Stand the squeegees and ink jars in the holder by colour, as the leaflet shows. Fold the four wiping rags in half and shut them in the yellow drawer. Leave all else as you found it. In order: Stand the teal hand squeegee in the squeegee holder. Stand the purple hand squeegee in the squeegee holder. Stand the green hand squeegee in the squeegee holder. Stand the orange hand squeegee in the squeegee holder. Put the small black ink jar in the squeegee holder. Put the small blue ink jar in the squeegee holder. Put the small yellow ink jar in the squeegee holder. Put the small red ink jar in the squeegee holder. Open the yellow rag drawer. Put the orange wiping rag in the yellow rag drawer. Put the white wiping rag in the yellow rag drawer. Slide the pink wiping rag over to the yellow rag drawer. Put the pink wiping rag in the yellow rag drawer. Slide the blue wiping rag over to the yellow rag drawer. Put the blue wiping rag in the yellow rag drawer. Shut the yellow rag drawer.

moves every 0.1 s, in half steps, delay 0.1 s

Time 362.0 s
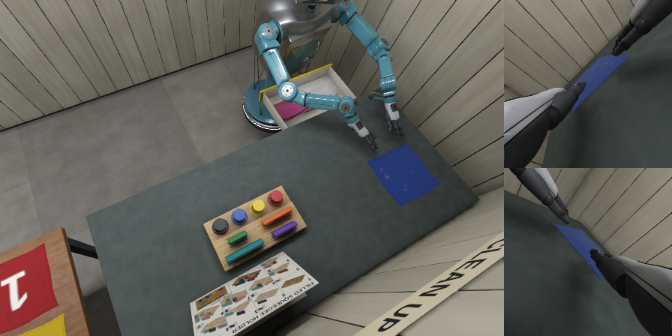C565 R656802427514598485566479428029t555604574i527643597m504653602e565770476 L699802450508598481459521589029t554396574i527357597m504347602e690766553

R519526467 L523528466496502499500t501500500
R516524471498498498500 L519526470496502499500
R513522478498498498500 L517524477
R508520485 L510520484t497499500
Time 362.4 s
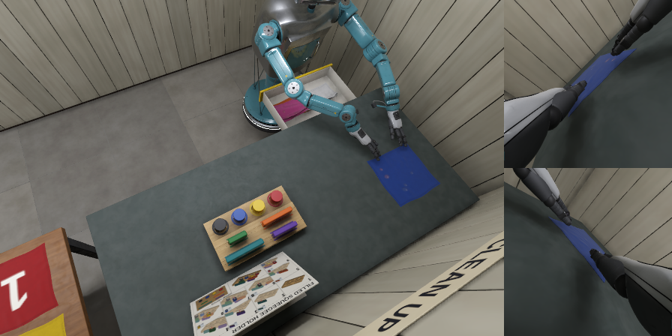C565 R661808419516597483568477430029t555604574i527643597m504653602e573768480 L704808442509597479462523589030t556396574i527357597m504347602e683765547

R507518491 L506518489
R503514495 L505514493
R502512498 L502512498t502501500
R500508498 L500508498t502501500
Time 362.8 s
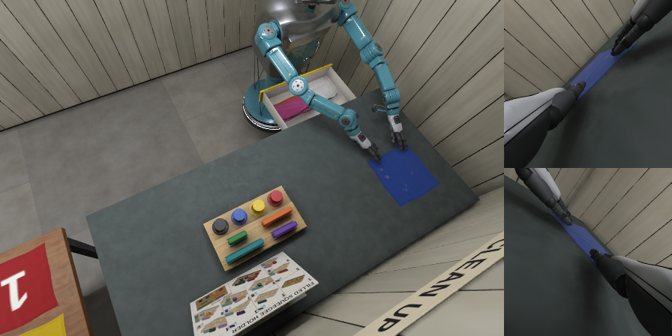C565 R662812417517597483568476431030t555604574i527643597m504653602e577766482 L705812440509597478462524589029t554395574i527357597m504347602e678765543

R502504500500498500500 L500506500
hold
hold
hold
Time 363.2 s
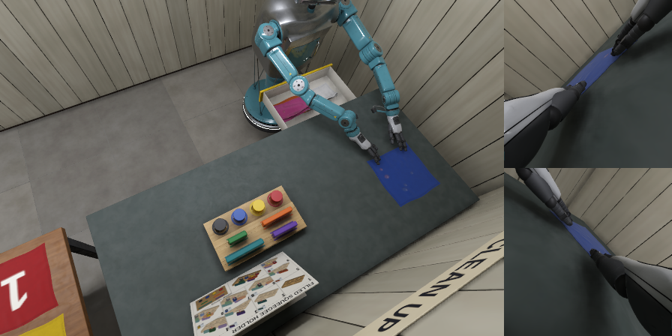C565 R662813417517597483569476431030t555604574i527643597m504653602e578766483 L705813440510597478462524589029t555396574i527357597m504347602e678765543

hold
hold
L498500500
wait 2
L500500502
